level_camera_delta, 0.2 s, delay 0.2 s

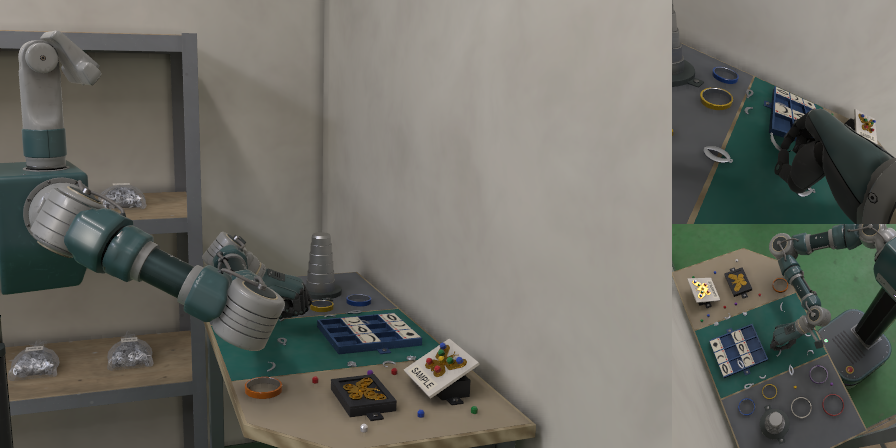R -82 542 1489, 22 96 19, 97 -23 4, 0, tips 18 38 106, 19 52 108, 7 44 69, -10 41 61, -21 40 55. Base. Camera 573, 0 22 98, 100 -1 0

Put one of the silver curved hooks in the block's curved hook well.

R533488475496485492500t500502499i500498499m500500500r500499500l500500500 B500500500
